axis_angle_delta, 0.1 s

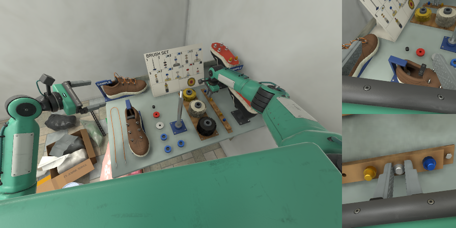R 725 -403 28, 1 0 -100, 99 16 1, 17. L 550 231 353, 55 -71 -44, -83 -47 -29, 110. Base. Camera 125 -13 765, 54 -10 -83, -18 -98 0

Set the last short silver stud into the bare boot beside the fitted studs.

right position: -0.1 0.0 0.8; gripper: 0.0
left position: 0.0 0.0 0.0; rotation: -0.06 -1.00 0.05 0.1
base: 0.0 0.0 0.0
